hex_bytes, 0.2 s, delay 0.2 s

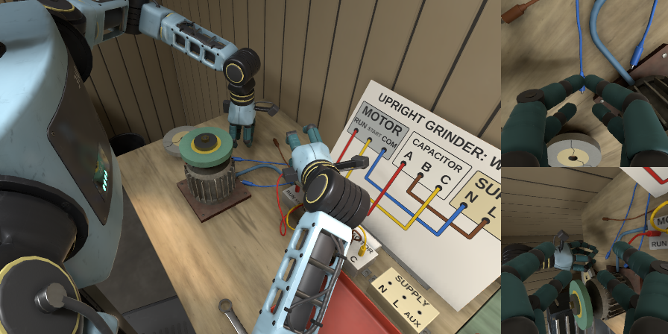R 94 431 464, -8 42 90, 17 90 -40, 60, tips 19 -39 131, 19 38 132, -19 23 131, -19 -23 131. L -31 567 653, -3 100 0, -19 0 -98, 0, tips 19 7 130, 19 -8 130, -19 -17 131, -19 17 131. Base. Camera 1453, -1 72 70, 100 2 0

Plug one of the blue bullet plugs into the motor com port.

8008008008008008007618008008008008008008008008008008008007E87ED90B80F7E97C2FFF800800800800800800800800800800800800800800800
